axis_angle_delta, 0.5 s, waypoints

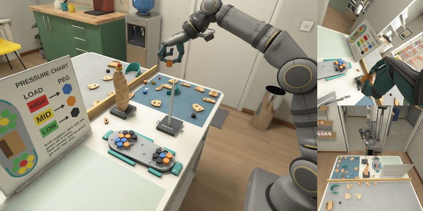R 568 -107 322, 6 4 -100, 86 50 7, 9, tips 14 24 91, 15 53 92, 5 38 53. Base. Camera 304 491 596, 36 -73 -58, -87 -48 7

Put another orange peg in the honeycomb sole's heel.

position: 0.0 0.0 0.0; gripper: 0.0; thumb: 0.1 0.5 -0.3; index: 0.1 -0.6 -0.3; middle: 0.0 0.0 0.0
base: 0.0 4.1 -0.2
